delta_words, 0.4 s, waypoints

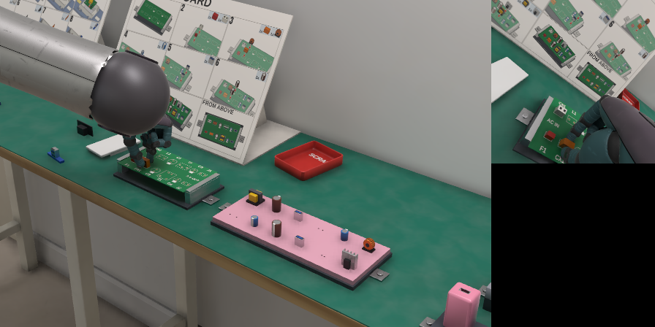R -183 677 1264, 1 100 1, 67 -2 74, 1, tips 15 35 125, 16 58 126, 7 43 70, -10 40 63, -21 40 57. Camera 726, 0 48 88, 100 0 0

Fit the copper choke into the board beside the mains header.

R right 0 open 6t500497500i499505500m500500502r500500502l500500502
